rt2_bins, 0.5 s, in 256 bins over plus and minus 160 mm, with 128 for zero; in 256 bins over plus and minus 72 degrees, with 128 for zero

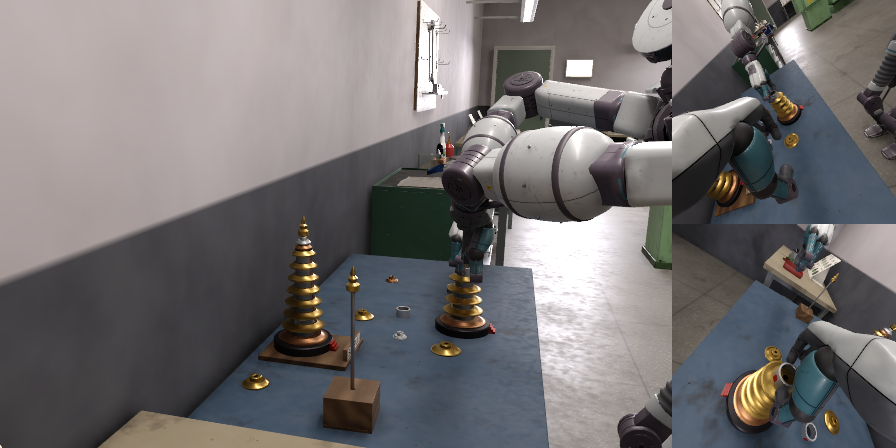R 547 -28 150, 0 4 -100, 18 98 4, 29, tips 24 24 133, 24 93 135, 9 54 93. L 505 310 243, 0 -3 -100, -11 99 -3, 31, tips 23 -23 135, 24 -94 137, 9 -54 93. Base. Camera 452 1531 603, 26 -94 -21, -96 -27 1

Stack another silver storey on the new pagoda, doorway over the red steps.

0 128 127 129 128 128 128 215 128 133 128 128 126 128 128 128 128 128 128 128 128 128 128 188 128 128 128 128 128 128 128 128 128 128 128 128
